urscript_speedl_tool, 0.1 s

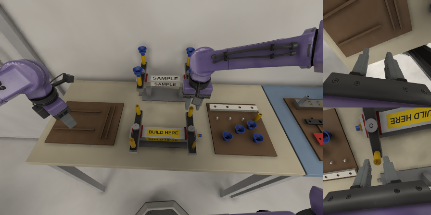R 121 473 371, 0 100 0, -100 0 4, 30. L -338 462 295, 0 100 0, 80 0 -60, 38. Base. Camera 1464, 0 79 61, 100 0 0

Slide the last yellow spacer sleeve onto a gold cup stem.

speedl(in_tool([-0.015, -0.133, -0.019, 0.00, 0.00, 0.00]), a=5) # right
rq_move(174) # right
speedl(in_tool([0.000, 0.000, 0.000, 0.00, 0.00, 0.00]), a=5) # left
rq_move(153) # left
set_base([0.000, 0.000, 0.00])
